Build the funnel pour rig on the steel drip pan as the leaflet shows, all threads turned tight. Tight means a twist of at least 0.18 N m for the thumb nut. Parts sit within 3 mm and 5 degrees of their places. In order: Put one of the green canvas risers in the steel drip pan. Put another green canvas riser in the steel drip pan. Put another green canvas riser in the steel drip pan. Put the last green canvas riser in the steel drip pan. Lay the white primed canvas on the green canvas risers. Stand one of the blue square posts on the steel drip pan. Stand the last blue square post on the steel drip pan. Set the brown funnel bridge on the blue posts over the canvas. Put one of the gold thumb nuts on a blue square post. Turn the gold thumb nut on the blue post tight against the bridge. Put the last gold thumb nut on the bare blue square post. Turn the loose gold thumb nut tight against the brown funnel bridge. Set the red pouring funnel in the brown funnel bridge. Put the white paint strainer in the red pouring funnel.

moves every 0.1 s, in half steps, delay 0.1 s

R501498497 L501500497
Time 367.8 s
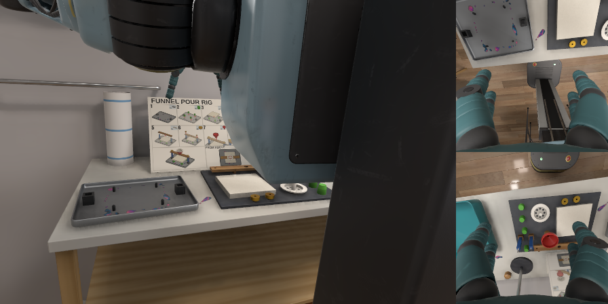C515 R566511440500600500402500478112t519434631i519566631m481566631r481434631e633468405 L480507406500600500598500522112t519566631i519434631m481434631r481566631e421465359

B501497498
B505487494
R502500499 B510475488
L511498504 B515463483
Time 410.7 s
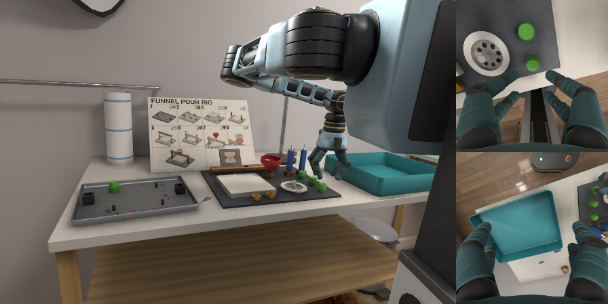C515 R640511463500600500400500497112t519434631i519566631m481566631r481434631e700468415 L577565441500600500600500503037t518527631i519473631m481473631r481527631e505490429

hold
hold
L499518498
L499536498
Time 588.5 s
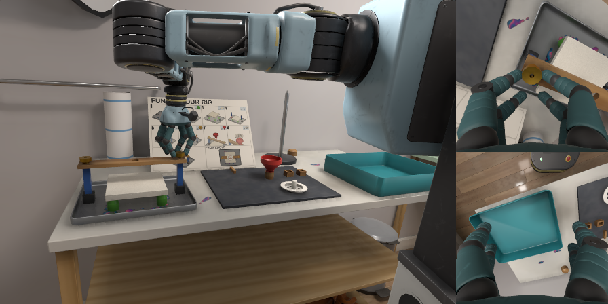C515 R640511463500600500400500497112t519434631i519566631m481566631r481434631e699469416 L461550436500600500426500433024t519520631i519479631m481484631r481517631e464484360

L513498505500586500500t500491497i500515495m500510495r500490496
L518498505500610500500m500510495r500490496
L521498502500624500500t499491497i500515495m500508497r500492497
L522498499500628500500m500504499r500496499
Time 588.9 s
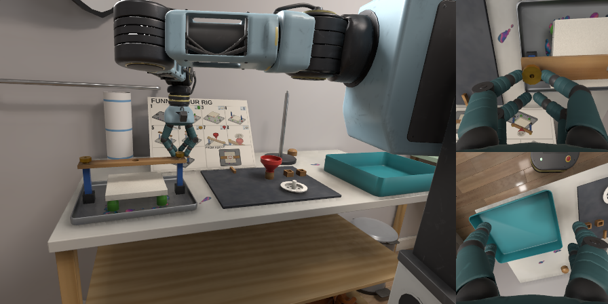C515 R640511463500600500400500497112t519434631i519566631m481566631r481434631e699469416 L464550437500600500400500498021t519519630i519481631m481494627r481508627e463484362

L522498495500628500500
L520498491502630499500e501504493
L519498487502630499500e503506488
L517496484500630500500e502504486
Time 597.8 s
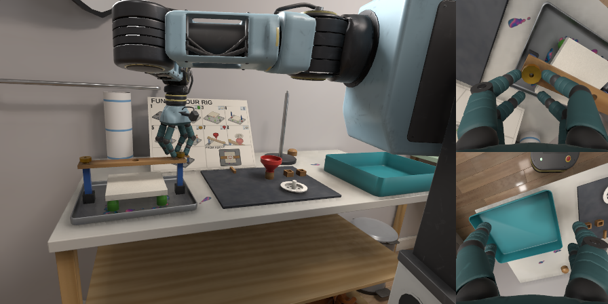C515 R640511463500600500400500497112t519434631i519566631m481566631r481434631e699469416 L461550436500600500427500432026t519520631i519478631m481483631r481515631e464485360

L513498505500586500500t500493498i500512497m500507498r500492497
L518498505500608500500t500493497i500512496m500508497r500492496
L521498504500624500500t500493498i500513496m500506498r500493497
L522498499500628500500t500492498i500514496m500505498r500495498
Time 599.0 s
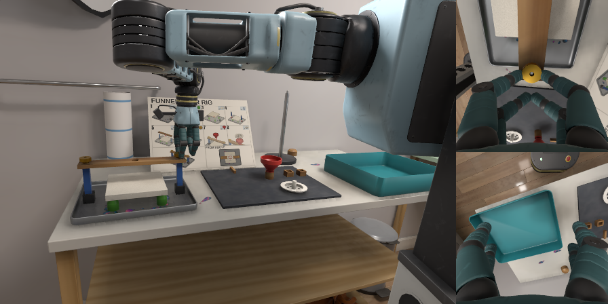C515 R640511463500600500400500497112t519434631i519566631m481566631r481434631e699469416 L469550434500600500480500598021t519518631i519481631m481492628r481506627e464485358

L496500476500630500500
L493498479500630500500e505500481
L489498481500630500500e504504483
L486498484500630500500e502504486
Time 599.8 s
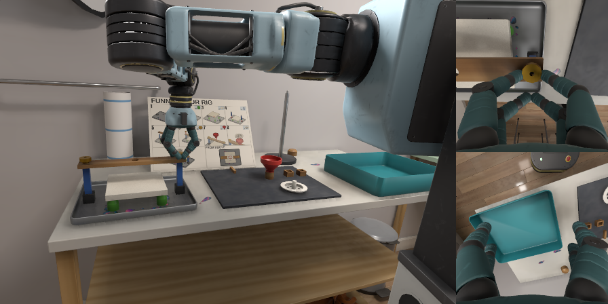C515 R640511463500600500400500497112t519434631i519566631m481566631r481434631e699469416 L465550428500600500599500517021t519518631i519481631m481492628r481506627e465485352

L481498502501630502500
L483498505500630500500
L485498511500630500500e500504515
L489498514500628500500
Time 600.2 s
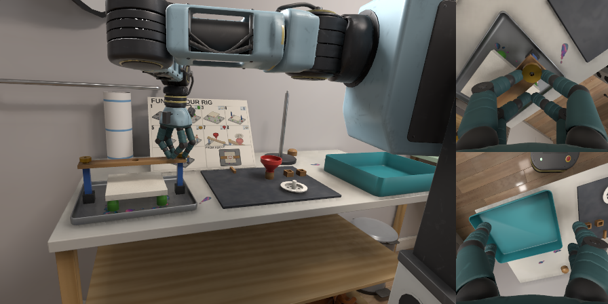C515 R640511463500600500400500497112t519434631i519566631m481566631r481434631e699469416 L462550429500600500581500441021t519518631i519481631m481492628r481506627e465484353

L493498514501610502500
L496498511501588502500
L499498507501554502500
L501498502
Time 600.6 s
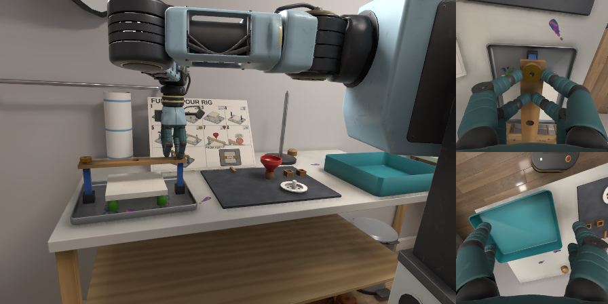C515 R640511463500600500400500497112t519434631i519566631m481566631r481434631e699469416 L460550431500600500529500404021t519518631i519481631m481492628r481506627e464484356

Lt500495498i501509497m500498501r500503501
Lt500497499i501505499m500494502r500506503
Li501505498
Lt500498499i501504499m500497501r500503501
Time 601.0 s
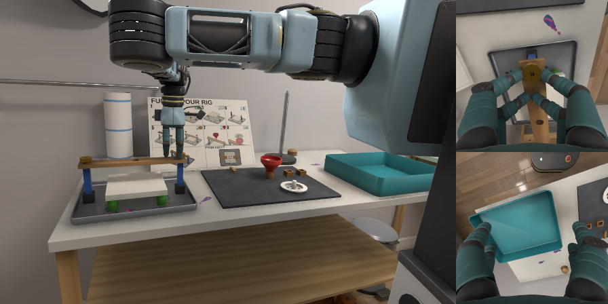C515 R640511463500600500400500497112t519434631i519566631m481566631r481434631e699469416 L460550432500600500523500403022t519519631i519480631m481489629r481509629e464484356

L503498497500494500500t500499500i500502500m500502500r500498499
L503498497500486500500t500501500i500499500m500503499
L504498494500464500500t500503500i500497500m500500499r500500499
L507498490500440500500t500505500i500495500m500496500r500504500
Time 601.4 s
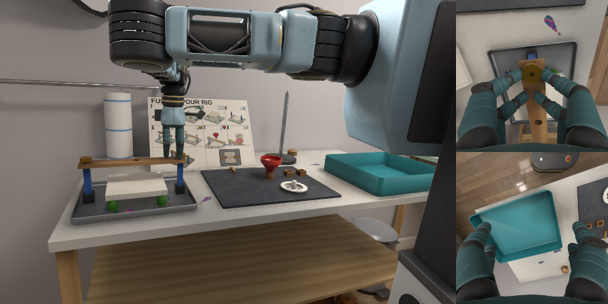C515 R640511463500600500400500497112t519434631i519566631m481566631r481434631e699469416 L460550431500600500529500404025t519520631i519479631m481489629r481509628e464484356

L511498484500408500500t500506500i500495500m500490501r500511501e505502487
L514500483500384500500t500503500i500498500m500490502r500512502e503506488
L517500484502368499500m500491502r500510502e502506486
L520498487502364499500r500507502e503504488
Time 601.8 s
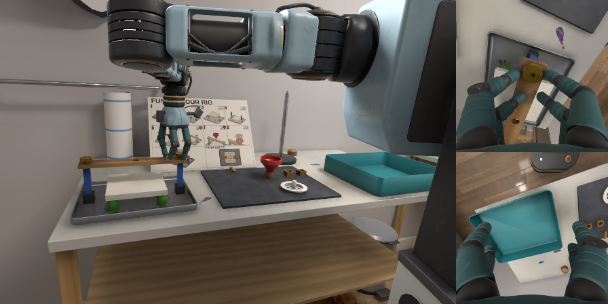C515 R640511463500600500400500497112t519434631i519566631m481566631r481434631e699469416 L461550429500600500576500436034t519525631i519475631m481480630r481519630e465485353

L523498492500362500500e501502493
L524498496500362500500
L522498501500360500500m500499500
L522498506500360500500m500499500r500501500
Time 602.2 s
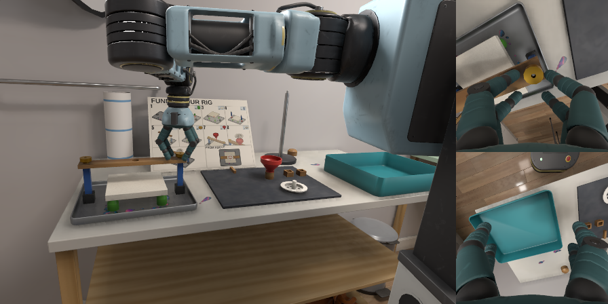C515 R640511463500600500400500497112t519434631i519566631m481566631r481434631e699469416 L466550428500600500597500526034t519525631i519475631m481476631r481524631e465485352

L520498511500362500500
L517500514500362500500e498502516
L514500516500362500500e497506519
L510498517500360500500e496506521
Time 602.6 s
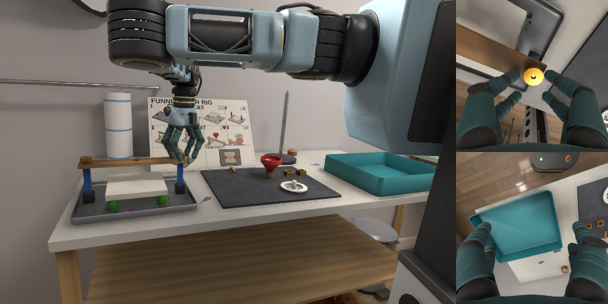C515 R640511463500600500400500497112t519434631i519566631m481566631r481434631e699469416 L468550430500600500553500585034t519525631i519475631m481476631r481524631e464485355

L504498520500360500500
L500498520500362500500
L495498519500362500500
L492498517500362500500
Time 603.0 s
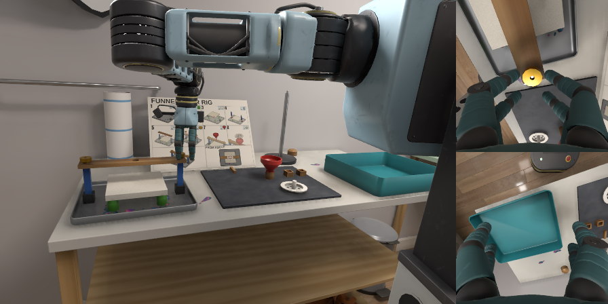C515 R640511463500600500400500497112t519434631i519566631m481566631r481434631e699469416 L469550434500600500471500596034t519525631i519475631m481476631r481524631e464484359

L489498514501362502500
L485498511501362502500
L482498508501360502500
L480498504502360499500
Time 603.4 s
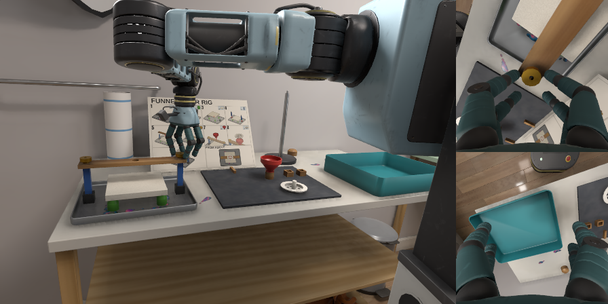C515 R640511463500600500400500497112t519434631i519566631m481566631r481434631e699469416 L466550437500600500409500541034t519525631i519475631m481476631r481524631e463484361

Re500500500 L479498498500362500500e500506500
L480498494500362500500e501506497
L482498488500362500500e501506493
L483498486500364500500e501502488
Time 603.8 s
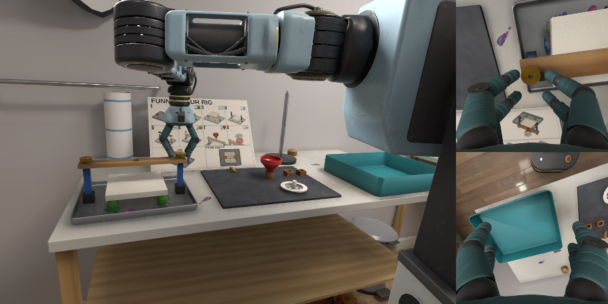C515 R640511463500600500400500497112t519434631i519566631m481566631r481434631e699468416 L462550437500600500410500457034t519525631i519475631m481476631r481524631e464485361

L489498485500382500500
L492498486500408500500
L498500490500444500500
hold
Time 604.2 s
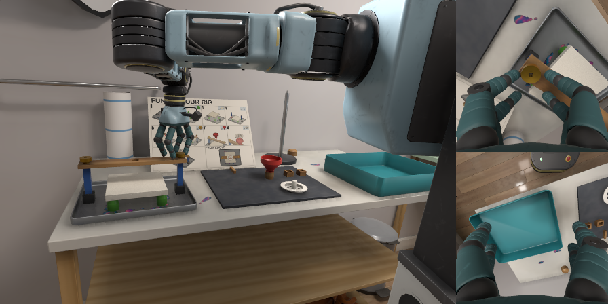C515 R640511463500600500400500497112t519434631i519566631m481566631r481434631e699468416 L460550435500600500457500410034t519525631i519475631m481476631r481524631e464485359

hold
hold
hold
L502498499500506500500t500490500i500506500m500505500r500495500
L502498499500512500500
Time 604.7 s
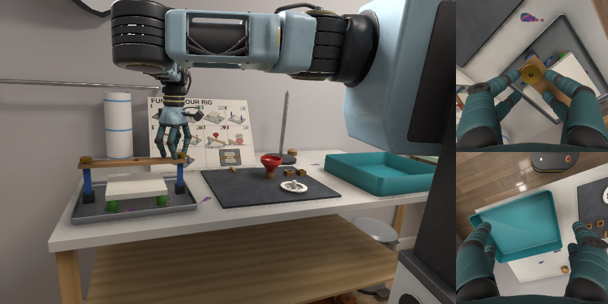C515 R640511463500600500400500497112t519434631i519566631m481566631r481434631e699468416 L460550435500600500463500407033t519525631i519475631m481476631r481524631e464485359

L503498501501514502500t500495500i500506500r500495500
L503498501501516502500i500501500m500505500r500495500
L503498501500516500500m500505500r500495500
L503498501500520500500t500497500i500504499m500501500r500498500
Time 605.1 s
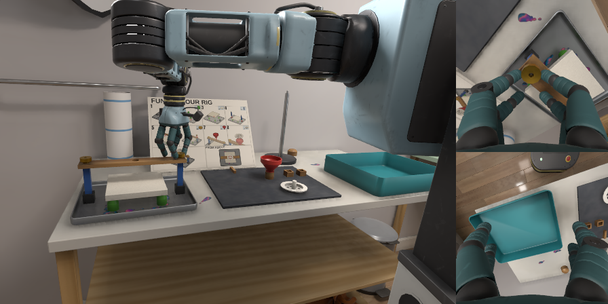C515 R640511463500600500400500497112t519434631i519566631m481566631r481434631e699468416 L460550435500600500453500412025t519519631i519478632m481483631r481517631e464484359

L505498502500536500500t500494498i500510497m500505498r500495498
L507498506500558500500t500491497i500514495m500509496r500491496
L512498508500590500500t500491497i500516495m500510496r500490496
L517498510500614500500t500490497i500516495m500508497r500491497
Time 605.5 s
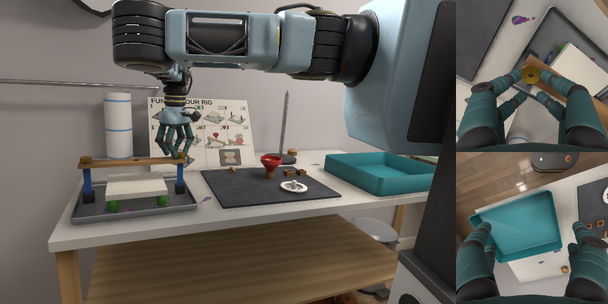C515 R640511463500600500400500497112t519434631i519566631m481566631r481434631e699468416 L461550436500600500433500426021t519517631i519480631m481488629r481511629e464484360

L521498508500628500500
L524498505500634500500r500498499
L523498498500636500500e503504501
L524498494500636500500e503504497
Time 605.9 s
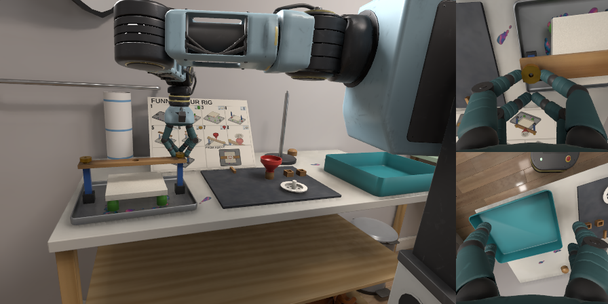C515 R640511463500600500400500497112t519434631i519566631m481566631r481434631e699469416 L464551438500600500400500495021t519517631i519480631m481493627r481507627e463484362

L522496490502636499500e503504492
L520498487500636500500e500502491
L517498484500636500500e501502488
L513498481500636500500e502502486
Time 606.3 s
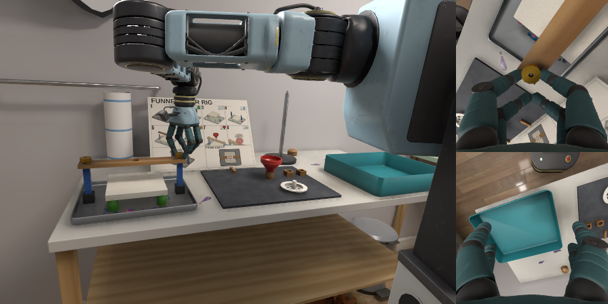C515 R640511463500600500400500497112t519434631i519566631m481566631r481434631e699469416 L468550436500600500430500571021t519517631i519480631m481493627r481507627e464485360

L510498478500636500500e503502481
L505498476500634500500
L500498476500636500500
L496498476500636500500
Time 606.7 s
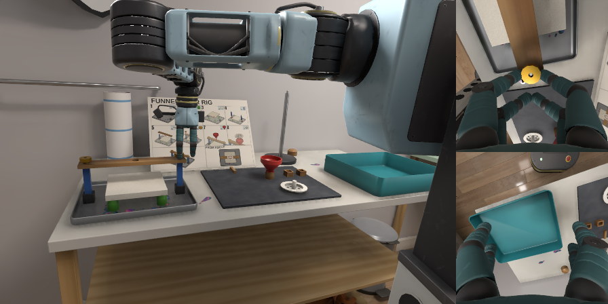C515 R640511463500600500400500497112t519434631i519566631m481566631r481434631e699468416 L469550433500600500506500600021t519517631i519480631m481493627r481507627e464485356

L491498480500636500500
L487498481500636500500e504502483
L485498485500636500500e502504486
L481498487500636500500e502504490
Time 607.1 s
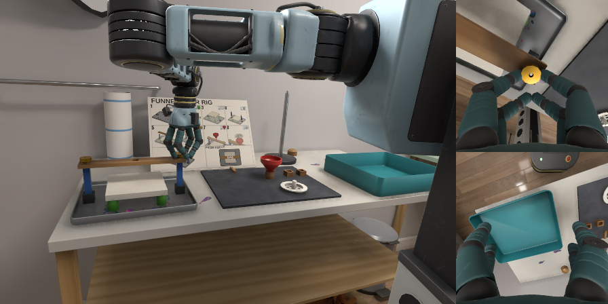C515 R640511463500600500400500497112t519434631i519566631m481566631r481434631e699469416 L468550429500600500578500562021t519517631i519480631m481493627r481507627e465485353

L479498492500636500500e500498496
L479498496500636500500e500498500
L481498502501636502500e500500504
L481498506503632501500
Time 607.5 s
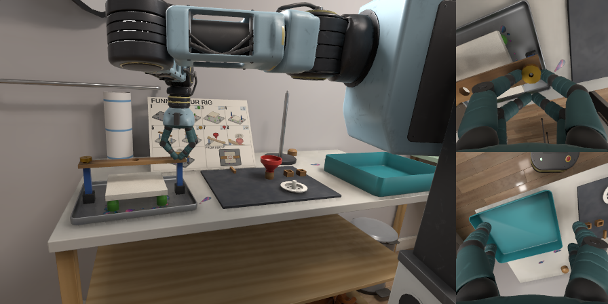C515 R640511463500600500400500497112t519434631i519566631m481566631r481434631e699468416 L464551428500600500599500484021t519517631i519480631m481493627r481507627e465485352

L485498506500616500500
L490496507500592500500
L495496504500556500500
hold
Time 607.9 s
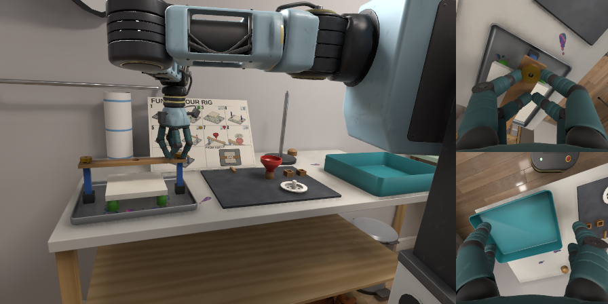C515 R640511463500600500400500497112t519434631i519566631m481566631r481434631e699468416 L461550430500600500567500426021t520517631i519480632m481493627r481507627e464484354

L502498499
hold
hold
L504498498500496500500t499493498i501512497m500501500
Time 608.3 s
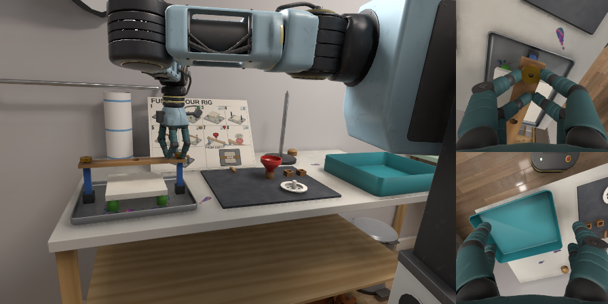C515 R640511463500600500400500497112t519434631i519566631m481566631r481434631e699468416 L461551430500600500563500422021t520517631i519480632m481493627r481507627e464484354

L505498496500488500500t500498499i500504499r500499500
L507498495500468500500t500501500i500499500m500499500r500501500
L509498491500444500500t500503500i500497500m500497500r500503500
L513498490500414500500t500505500i500495499m500495500r500505500e503506492
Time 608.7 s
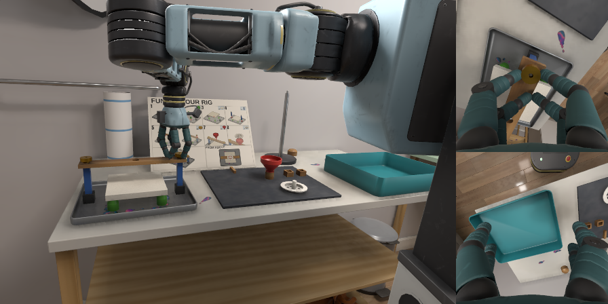C515 R640511463500600500400500497112t519434631i519566631m481566631r481434631e699468416 L462550429500600500580500440026t520519631i519477632m481491627r481508627e464484354

L517498490501388502500t499509499i500492499m500488502r500513502e501506493
L521498493500374500500t499506500i500496499m500487503r500514503e502506495
L523496497500370500500t499503500i500499500m500488503r500512503
L522496501500368500500i500502500r500508502
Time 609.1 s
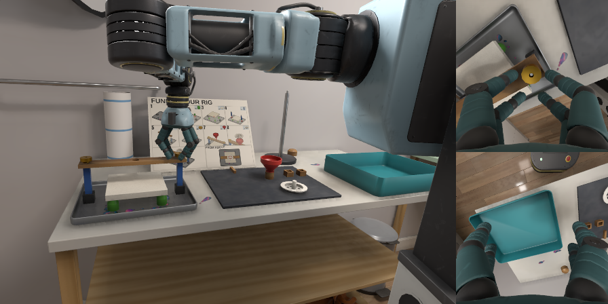C515 R640511463500600500400500497112t519434631i519566631m481566631r481434631e699468416 L465550428500600500600500501037t519526631i519473631m481479630r481521630e465485352

L521498504500368500500m500495501
L519498509500368500500
L516498512500368500500e498502516
L514500516500368500500e497506519
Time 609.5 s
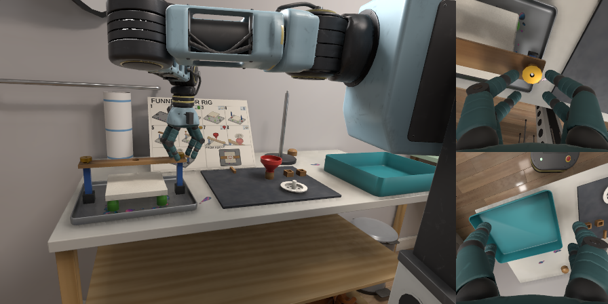C515 R640511463500600500400500497112t519434631i519566631m481566631r481434631e699468416 L468550430500600500568500574035t519526631i519474631m481475631r481525631e464484354

L510498517500368500500e496506521
L506498519500368500500
L504498518500372500500
L501498517500388500500
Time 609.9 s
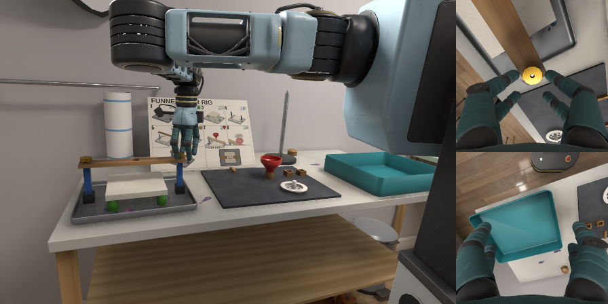C515 R640511463500600500400500497112t519434631i519566631m481566631r481434631e699468416 L469550434500600500484500599035t519526631i519474631m481475631r481525631e464485358

L499498512500412500500
L499498507500446500500
hold
hold
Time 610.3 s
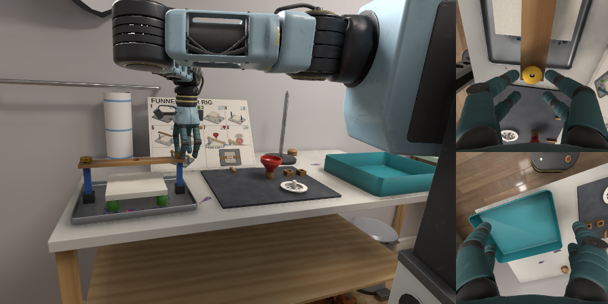C515 R640511463500600500400500497112t519434631i519566631m481566631r481434631e699468416 L469550435500600500454500589035t519526631i519474631m481475631r481525631e464484360

hold
hold
L501498497501498502500t500488500i500511500m500511500r500490500
L501498497501496502500t500495499i500507499m500507499r500494499
Lt500496500i500504500m500503500r500497500
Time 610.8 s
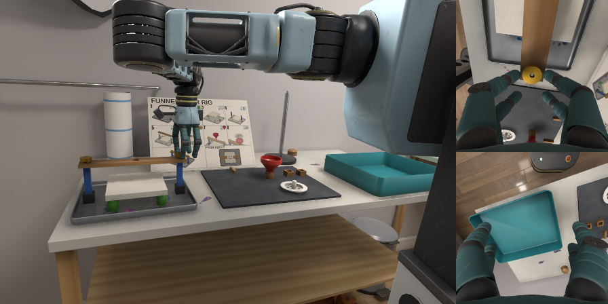C515 R640511463500600500400500497112t519434631i519566631m481566631r481434631e699468416 L469550435500600500453500588025t519520631i519479631m481481631r481520631e464484360

Lt500500499m500504500r500496500
hold
hold
Lt500495499i500508498m500505499r500495499
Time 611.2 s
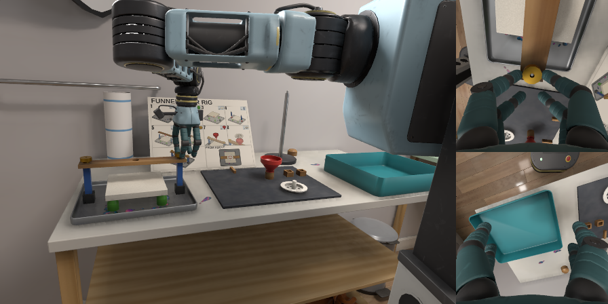C515 R640511463500600500400500497112t519434631i519566631m481566631r481434631e699468416 L469550435500600500452500588026t519521631i519479631m481484631r481516631e464484360

Lt500488496i500519493m500515494r500485494
Lt500482493i500528487m500523488r500477488
Lt500481492i500529486m500521488r500479488
L502498499t500480492i500530486m500516491r500484491
